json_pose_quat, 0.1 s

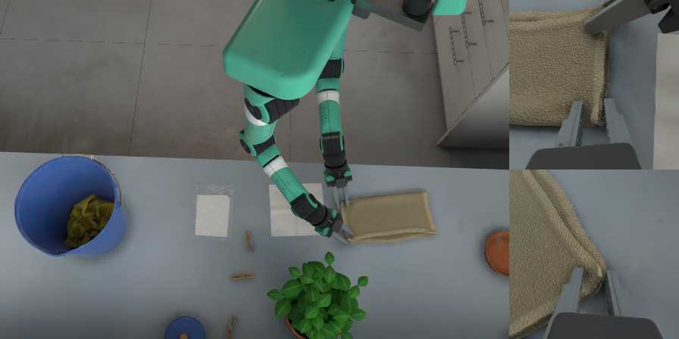R 325 -252 17, 68 9 -73, -1 -99 -13, 23. L 265 -155 17, 46 -37 -81, -74 -66 -12, 20. Base. Camera 199 -688 1491, -16 32 -93, 89 46 1
{"right": {"position": [0.325, -0.252, 0.017], "rotation": [0.060, -0.929, 0.028, -0.364], "gripper": 0.023}, "left": {"position": [0.265, -0.155, 0.017], "rotation": [0.071, 0.859, -0.408, 0.301], "gripper": 0.020}, "base": [0.000, 0.000, 0.000]}

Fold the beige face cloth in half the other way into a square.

{"right": {"position": [0.327, -0.244, 0.014], "rotation": [0.092, -0.927, 0.017, -0.364], "gripper": 0.016}, "left": {"position": [0.268, -0.149, 0.013], "rotation": [0.052, 0.863, -0.402, 0.302], "gripper": 0.015}}
